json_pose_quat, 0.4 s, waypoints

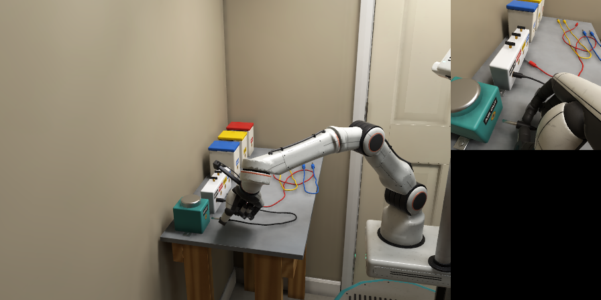R 656 349 884, 47 13 -87, -6 -98 -18, 0, tips 25 50 155, 27 78 157, 10 64 89, -14 61 80, -31 60 72. Base. Camera 283 1539 1624, 27 -89 -36, -96 -27 -4
{"arm": {"position": [0.656, 0.349, 0.884], "rotation": [0.079, -0.966, 0.051, -0.242], "gripper": 0.000, "thumb": [0.025, 0.050, 0.155], "index": [0.027, 0.078, 0.157], "middle": [0.010, 0.064, 0.089], "ring": [-0.014, 0.061, 0.080], "little": [-0.031, 0.060, 0.072]}, "base": [0.000, 0.000, 0.000]}

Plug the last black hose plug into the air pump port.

{"arm": {"position": [0.659, 0.348, 0.886], "rotation": [0.080, -0.966, 0.054, -0.242], "thumb": [0.027, 0.055, 0.153], "index": [0.027, 0.073, 0.155], "ring": [-0.015, 0.062, 0.079], "little": [-0.030, 0.059, 0.072]}}
